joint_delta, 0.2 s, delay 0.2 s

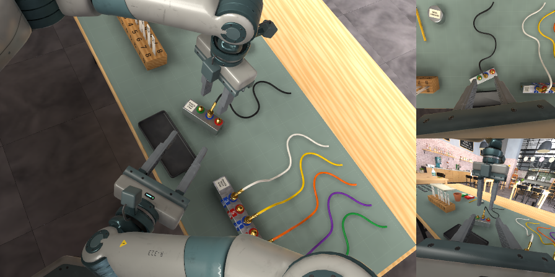R joints 103 -12 -127 124 12 -95 -46, 548 182 127, 87 42 -26, 44 -90 0, 60. L joints 89 39 -84 88 89 -95 52, 672 250 111, 0 0 -100, 3 -100 0, 50. Torso joints 632. Camera 375 1 731, 33 26 -91, 80 -58 13

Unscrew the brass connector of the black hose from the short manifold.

L469502493503478527516478
